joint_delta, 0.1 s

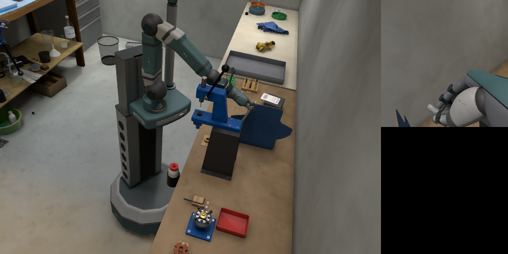R joints -29 -10 136 -8 67, 475 268 336, 26 77 -58, 95 -32 0, 5, tips 14 36 125, 22 55 126, 4 58 126. Torso joints 616. Base. Camera 1119 -749 1169, -54 52 -66, 64 77 9

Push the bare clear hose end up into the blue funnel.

R500500500500500495t502523491i499486494m501491496 B500500500
